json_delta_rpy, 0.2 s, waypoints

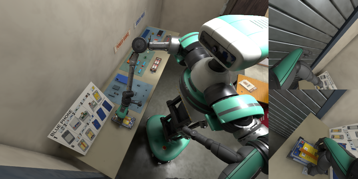R 459 -39 36, -1 -1 -100, 63 78 -1, 39, tips 14 8 117, 16 81 117, 6 44 74, -10 40 66, -21 40 59. L 333 321 686, 73 -55 -40, -62 -79 -3, 96, tips 15 12 123, 21 -106 124, 4 -106 125, -13 -107 122, -28 -104 102. Base. Camera 431 342 1000, -8 -55 -83, -98 17 -2

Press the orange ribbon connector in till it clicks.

{"right": {"position": {"x": -1.2, "y": 0.7, "z": 3.7}, "rotation": {"roll": 0.0, "pitch": 0.0, "yaw": -8.5}, "grip": 0.42, "thumb": {"thumb_x": 1.5, "thumb_y": 0.0, "thumb_z": -0.1}, "index": {"index_x": -1.3, "index_y": 2.3, "index_z": 1.1}, "middle": {"middle_x": 0.0, "middle_y": 0.0, "middle_z": 0.1}, "ring": {"ring_x": -0.1, "ring_y": -0.6, "ring_z": -1.0}, "little": {"little_x": -0.3, "little_y": -0.1, "little_z": -0.3}}, "left": {"position": {"x": -0.1, "y": -0.1, "z": 0.0}, "thumb": {"thumb_x": -0.1, "thumb_y": 0.0, "thumb_z": 0.0}}, "base": {"forward": -0.1, "left": 0.0, "turn_left": 0.0}}
